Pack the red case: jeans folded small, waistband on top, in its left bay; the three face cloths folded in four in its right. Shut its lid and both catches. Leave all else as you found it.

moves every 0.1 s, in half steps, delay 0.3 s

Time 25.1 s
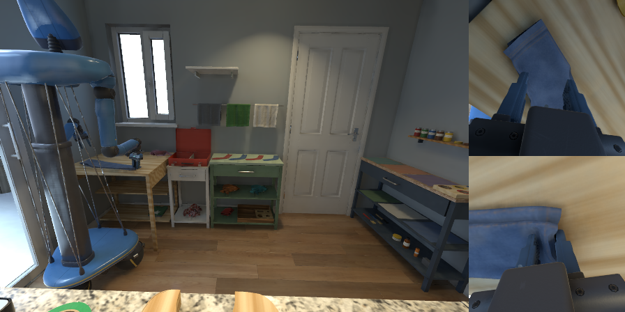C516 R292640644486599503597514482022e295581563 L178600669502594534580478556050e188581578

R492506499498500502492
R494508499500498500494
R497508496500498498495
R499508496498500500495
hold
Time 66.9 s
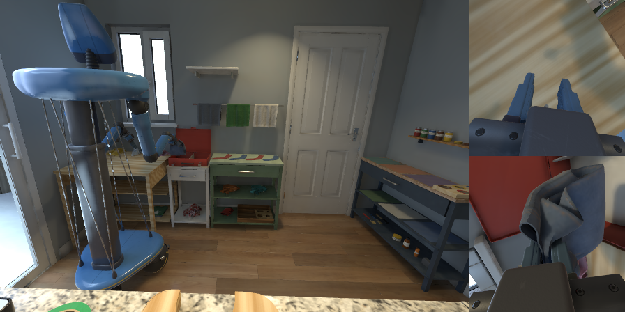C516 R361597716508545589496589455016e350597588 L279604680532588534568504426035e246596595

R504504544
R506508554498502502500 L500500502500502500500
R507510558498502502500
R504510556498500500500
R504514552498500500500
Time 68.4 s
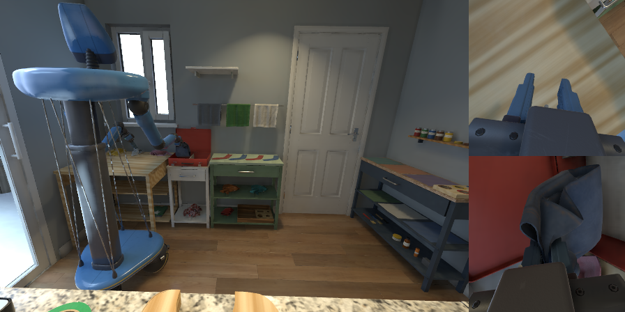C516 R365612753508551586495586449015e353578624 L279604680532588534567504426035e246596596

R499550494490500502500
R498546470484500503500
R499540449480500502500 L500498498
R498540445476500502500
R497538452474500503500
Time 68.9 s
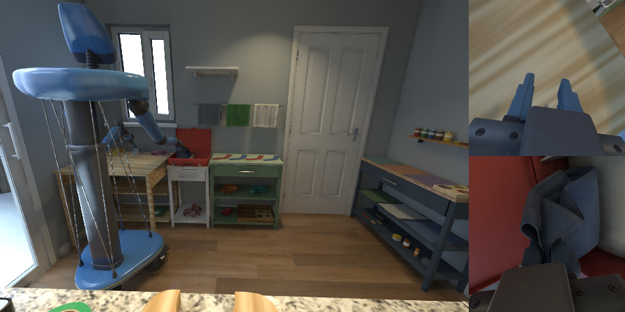C516 R365626755507557582495582443015e354574628 L279604680532588534567504426035e246596596

R498538458472500503500
R499540464472500503500
R498536470472500503500
R497534474472500503500
R499526482476500502500
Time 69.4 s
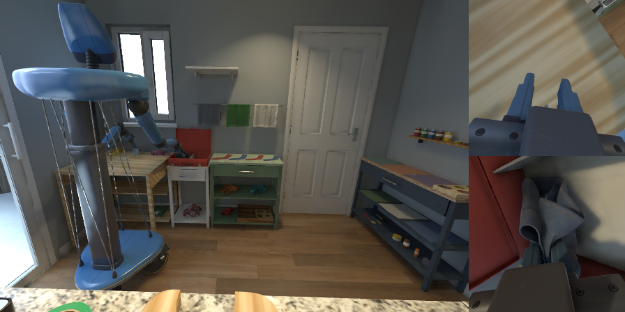C516 R365637742506574567493567426015e354577625 L279603680532588534567504426035e246596596

R500518488482500501500
R501510492
R499504496496502501500
hold
R498498500498500500500
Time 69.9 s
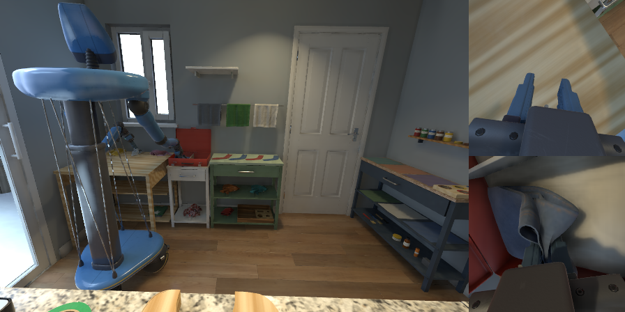C516 R365644737504586551492551414015e354572630 L279603680532588534567504426035e246596596

hold
hold
hold
hold
hold
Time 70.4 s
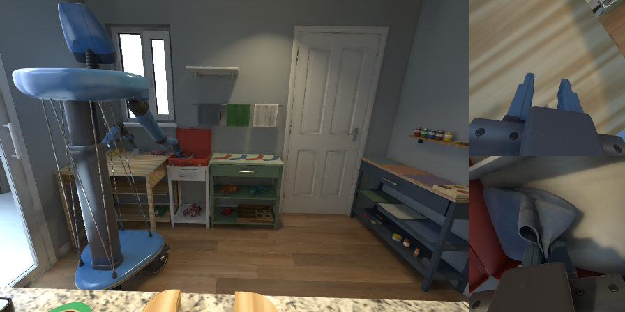C516 R364645736504586550492550414015e354572630 L279603680532588534567504426035e246596596

R500500500500500498514
hold
hold
hold
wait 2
R500498500500500500512
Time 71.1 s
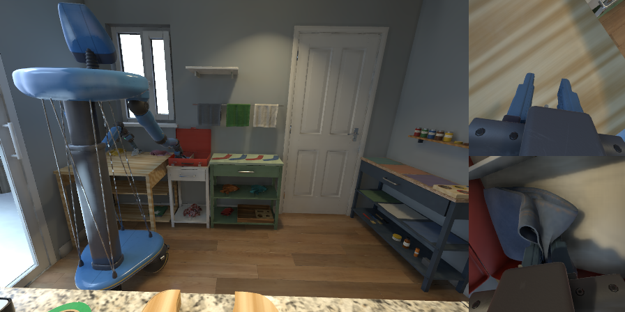C516 R364645736505586550492551414028e354572630 L279603680532588534567504426035e246596596

R500498498
hold
R499496496
R501492492
R500486488
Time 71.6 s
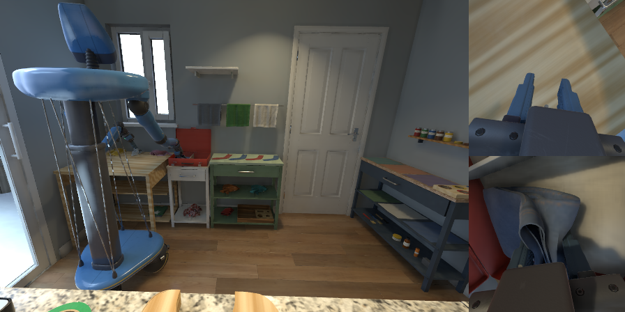C516 R364645736505586550492550414041e354572630 L279603680532588534567504426035e246596596

R499482484
R498476478
R500472476
R500468476
R500464478
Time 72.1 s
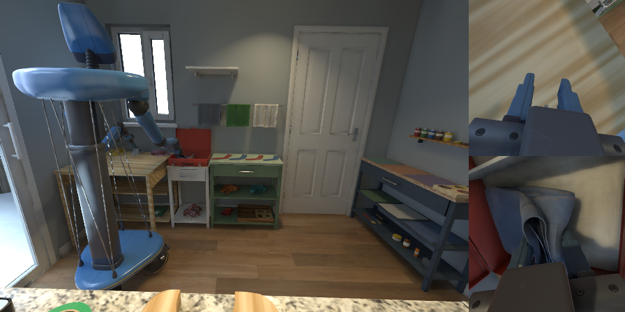C516 R364641732505586550492550414041e354577624 L279604680532588534567504426035e246596596

R498460478
R498454478498498500500
R499458482498492498500
R500462488497484494500
R499458486494476489500
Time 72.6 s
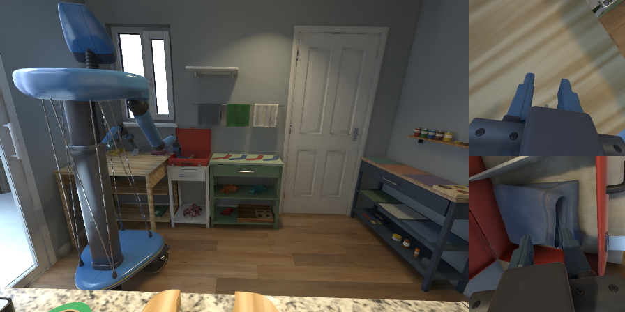C516 R364632727505586550492550414041e353582618 L279603680532588534567504426035e246596596

R499452486493472485500
R499456486493468485500
R499466486494466487500
R502472487494468487500
R500476490494468487500
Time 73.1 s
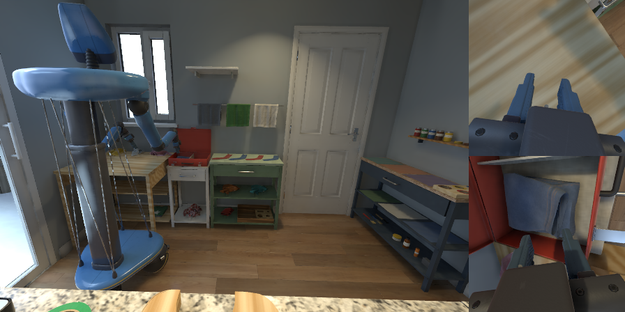C516 R363619722503589546518545413041e354583617 L279603680532588534567504426035e246596596

R500478490494466487500
R500480490494466487500
R500482490494468487500
R500482490494468487500
R500484490494468489500
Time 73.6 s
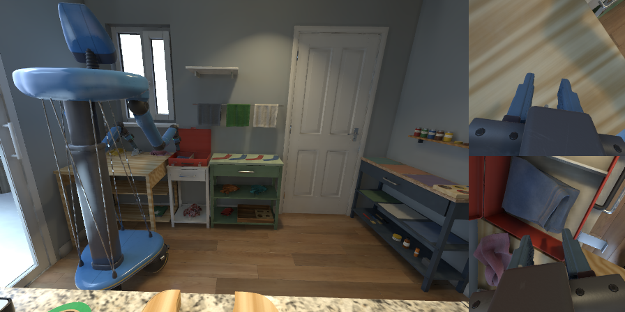C516 R364612719500591541550536421041e354582619 L279603680532588534567504426035e246596596

R501484492494466489500
R501486492494466487500
R501488492494468487500
R501490492494468487500
R503490493494466487500
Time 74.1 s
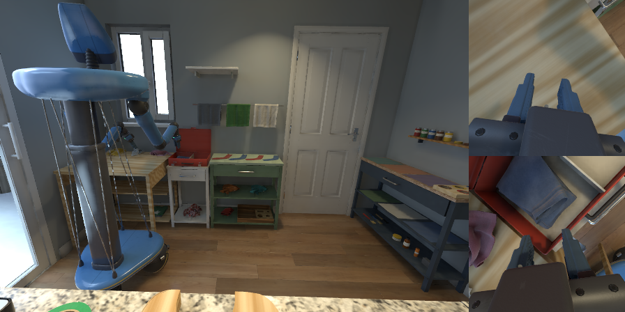C516 R364608717499593536576524439041e355580621 L279603680532588534567504426035e246596596

R503490493494466487500
R503492493494468489500
R503494495494468489500
R504496497494468487500
R502498498496474489500
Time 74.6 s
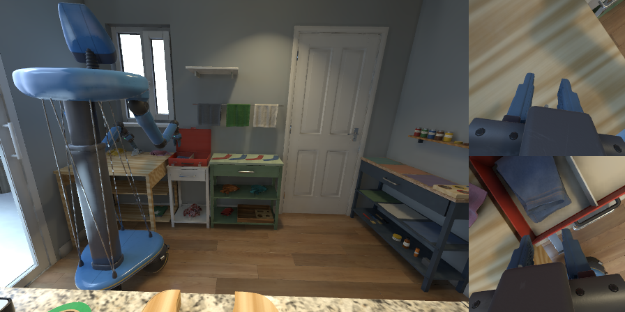C516 R364605715500596530593511465041e355578623 L279603680532588534567504426035e246596596

R502498498497480492500
hold
hold
R500500500500500500500
hold
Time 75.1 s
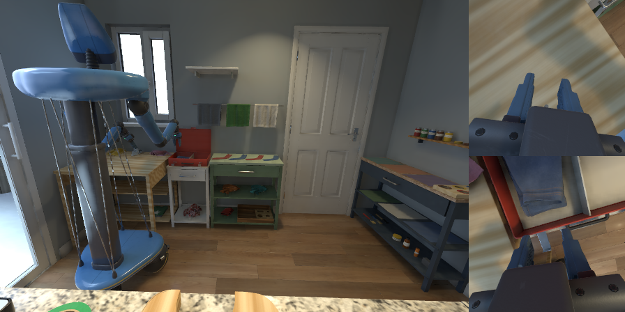C516 R365605714501597526599502486041e355577625 L279603680532588534567504426035e246596596

hold
B499496499
B496488496
B492478493
B490470490
B488463488
B485458486
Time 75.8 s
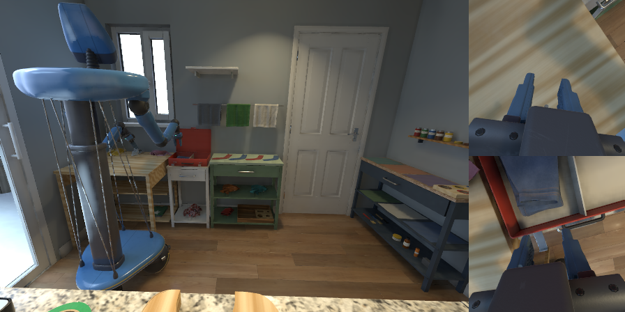C516 R370605712502597526599502485041e361577622 L284604679533588533566503425035e251596594

B484454485
B483452485
B483451485
B483452484
B484454484
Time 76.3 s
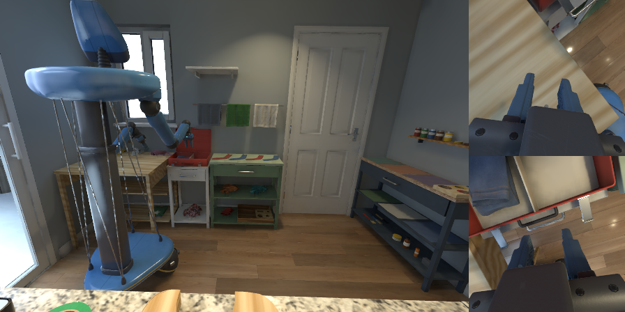C516 R403605698503597526598502479041e387577609 L315604669534588532562504422035e276596587

B485457486
B487463488
B490470490
B493477492
B495485495
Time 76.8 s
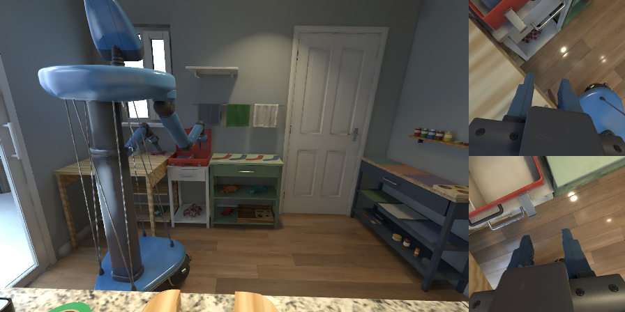C516 R435605681504597526597503474041e414577594 L346603657536589530558504418035e302596577

hold
B501498499
B503498498
B505495496
B507492493
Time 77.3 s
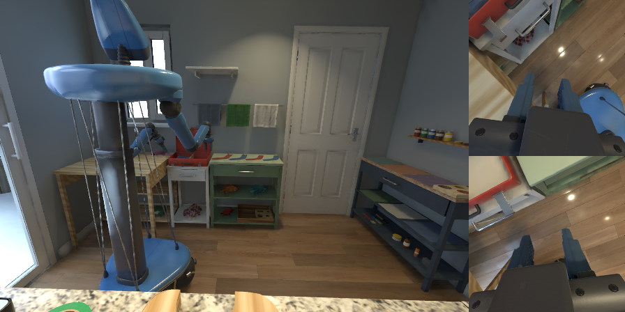C516 R444605676505597526596503472041e422577589 L355603654536588529556504417035e310596575

B509489491
B511487490
B513485489
B515484487
B517482484
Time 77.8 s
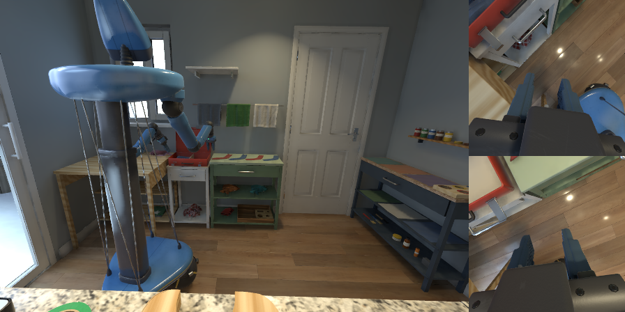C516 R453605677506597525595502470041e429577590 L363603657537588528554504416035e317596579

B519480482
B521478481
B522476480
B524474478
B525472477
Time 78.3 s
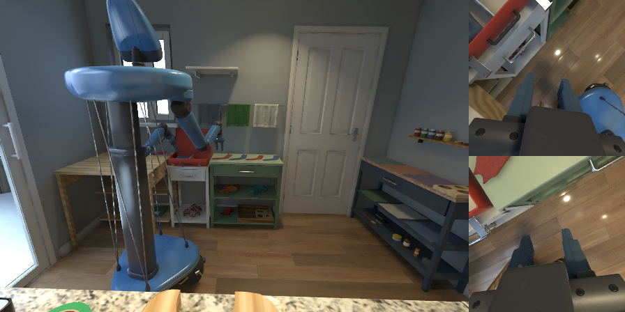C516 R475605677507597525593502464041e445577593 L383603663539588526549504413035e332596588

B527471476
B528469474
B530468472
B530466471
B532465471
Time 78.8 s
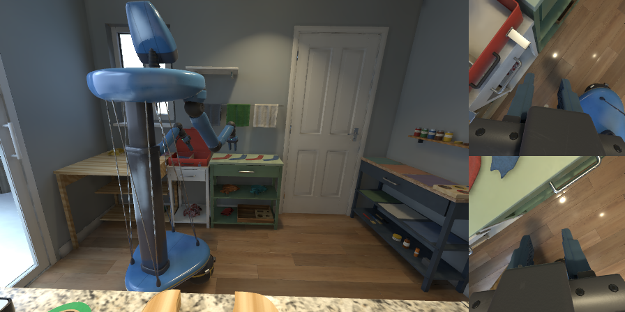C516 R507605676510597524590502456041e470577594 L414603670541588522541504409035e357596600

B533464470
B534463469
B534462468
B535461467
B536460466
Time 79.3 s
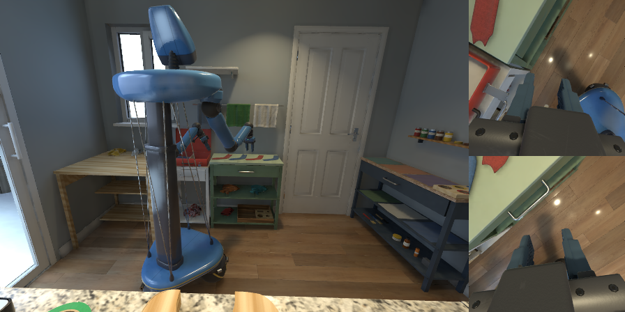C516 R542605671512597523585502447041e494577594 L450603675543588518531504405035e382596610

B536460466
B536460466
B537459466
B537459466
B537459466
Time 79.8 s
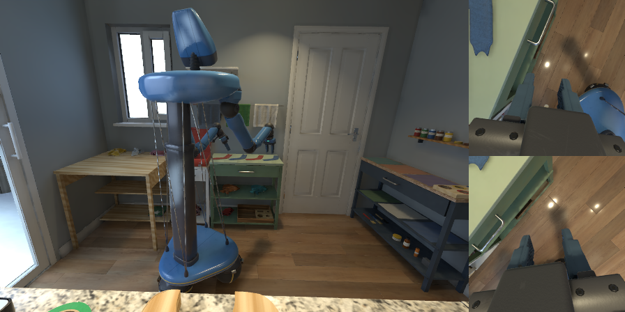C516 R590605658515597521576502435041e534577588 L499604675545588511517504402035e426596621

B537459465
B537459466
B536459466
B536460466
B536461467
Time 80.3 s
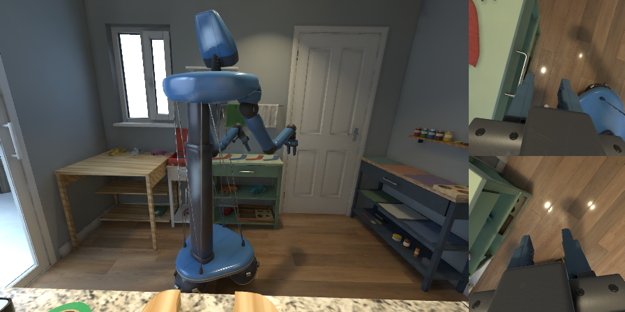C516 R632605640518597519567502426041e568577578 L544604669546588505504504400035e465596625

B535462468
B534462469
B533463469
B532464470
B531465471
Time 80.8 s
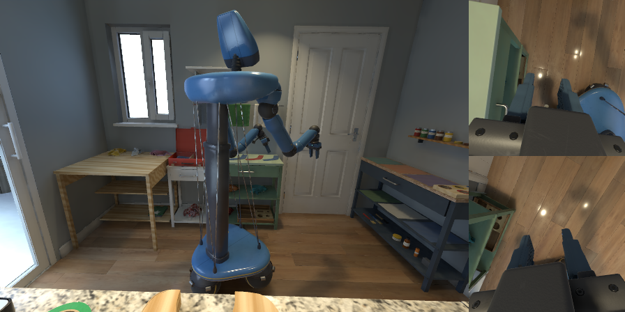C516 R670605618520597517557502418041e599577564 L587604657547588500492504400035e502596624

B530467472
B529469473
B528470474
B527471476
B525473477
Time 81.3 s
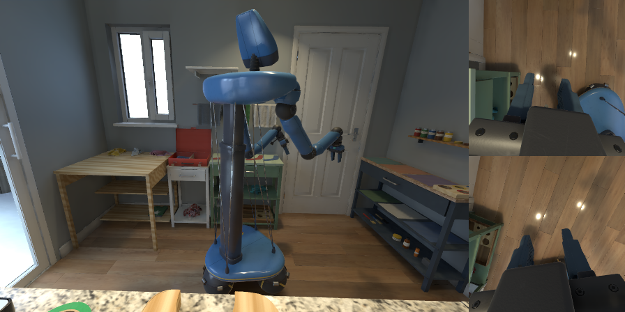C516 R701605595521597514548502412041e624577549 L622604643546589495481504402035e535596619

B523475479
B521477480
B520479482
B518481484
B516483486
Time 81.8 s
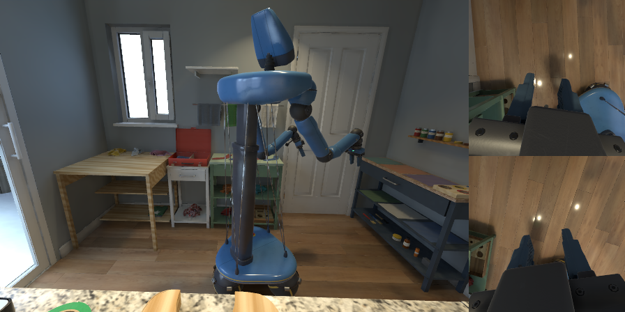C516 R723605574523597512540502408041e642577535 L649604629546589491472504404035e559596613

B514485487
B512487488
B510489490
B508491493
B506493495
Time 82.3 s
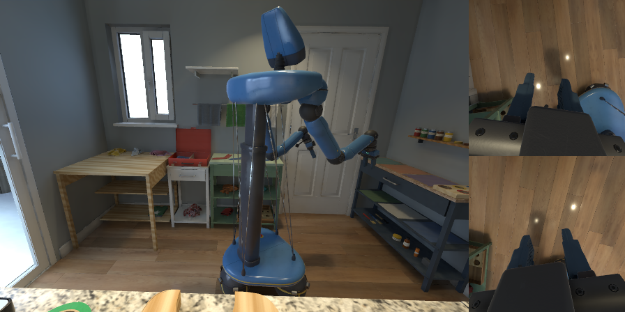C516 R736605560523597511535502406041e653577526 L665604619545589488467504406035e575596608

B504496496
B502498498
B502500499
B503501499
B505502498
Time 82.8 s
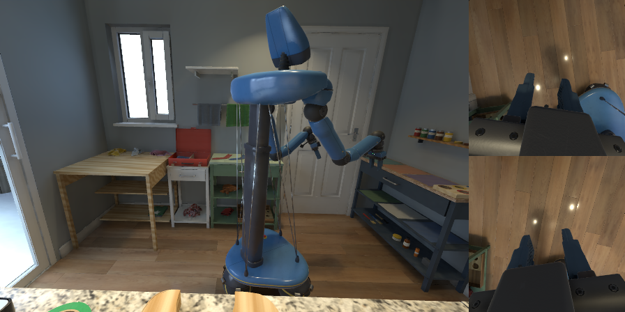C516 R741605555523597511533502406041e657577522 L670604615545589487465504406035e580596606

B507502496
B510502495
B513503494
B515504492
B516505491
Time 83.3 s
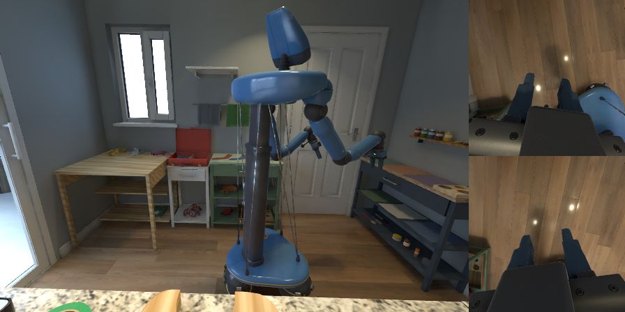C516 R743605555524597510532502405041e659577524 L673603616545588487464504407035e583596608

B518505490
B521506489
B523506488
B524506487
B526507486
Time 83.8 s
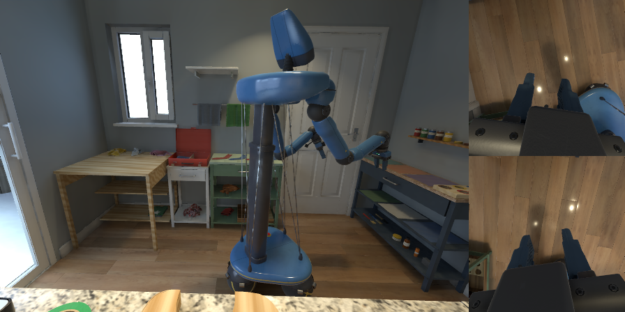C516 R751605555524597510529502404041e666577526 L684603619544588485461504408035e593596613

L500500500 B528508485
B530508485
B531508484
B532508483
B533509482
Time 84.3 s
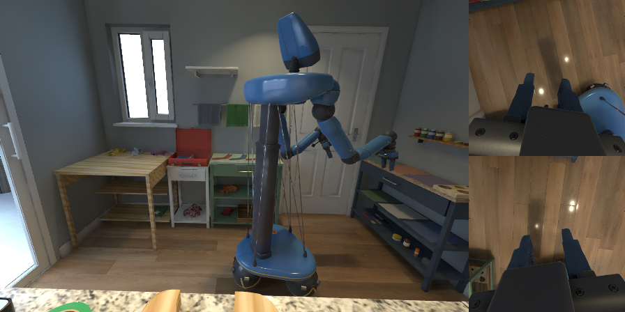C516 R763605554525597508524502403041e677577530 L700603621543588483456504410035e609596621

B535509482
B536509481
B536509481
B536510481
B537510481
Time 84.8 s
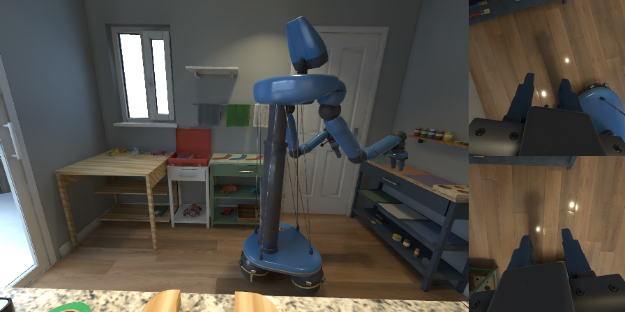C516 R779605552525597507517502401041e691577534 L720603623542588480450504413035e629596629

B538510480
B538510480
B537510480
B537510480
B537510480
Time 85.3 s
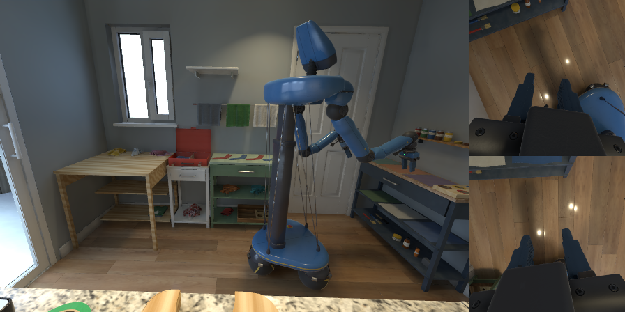C516 R796605549525597505509502400041e707577537 L742604624540588477444504417035e652596637

B537509481
B536509481
B536509481
B535509482
B534509483
